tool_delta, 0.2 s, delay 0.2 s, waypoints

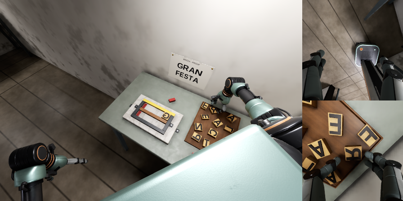R 443 752 482, -1 100 0, -16 -1 99, 57, tips 0 -38 146, 12 37 147, -12 37 147. L -382 674 97, 0 100 0, 91 0 40, 126, tips 0 75 145, 12 -74 147, -12 -74 147. Base. Camera 1676, 0 81 58, 100 0 0

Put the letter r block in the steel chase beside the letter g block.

R500500503501499501501t500501500i500500500m500500500 L500499500500500500500 B501500500
